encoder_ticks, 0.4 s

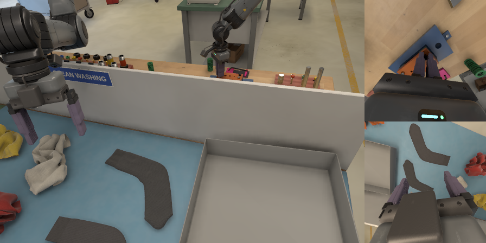R joints 25 -1 -1 92 -6 -102 7, 598 -221 386, 24 0 -97, 0 -100 0, 94. L joints 24 59 -129 108 14 -46 -161, -1 306 86, 0 0 -100, -98 -18 0, 10. Torso joints 787. Base. Camera 1017 15 727, -75 6 -66, 16 98 -9
2331,2031,2035,3090,1981,882,2128,94,2323,2717,583,3279,2211,1524,217,10,787,0,0,2048

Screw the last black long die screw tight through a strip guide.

2331,2031,2036,3090,1981,882,2128,94,2336,2712,566,3278,2213,1523,158,25,787,0,0,2048
